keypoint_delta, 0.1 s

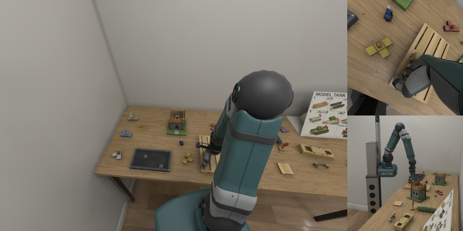R 181 725 325, -16 80 -58, 21 60 77, 0, tips 35 37 105, 20 35 106, 6 43 74. Base. Camera 1552, 0 71 70, 100 0 0

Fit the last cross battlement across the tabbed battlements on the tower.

R500496501499497494501503501t497501500m500500500
